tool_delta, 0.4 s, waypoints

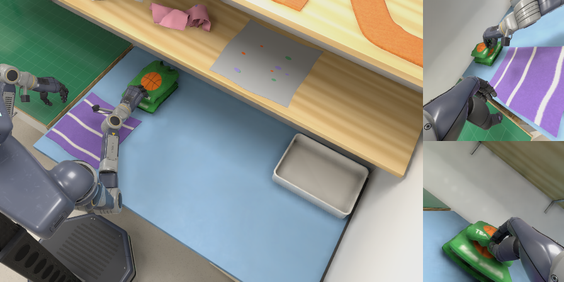R -239 1348 1036, 26 74 62, 29 -67 68, 0, tips 15 47 121, 17 60 126, 3 56 125, -13 51 121, -28 52 109. L -561 1317 961, 0 100 1, -90 0 -43, 37, tips 14 -21 124, 21 -73 125, 4 -73 125, -13 -73 122, -28 -76 109. Base. Camera 2224, 5 86 52, 100 -6 0

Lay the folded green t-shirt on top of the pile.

R501496499500500500500t505525485i502476490m501490495r500500500l500501500 L501499500t500500500r500500500l500500500 B500500500
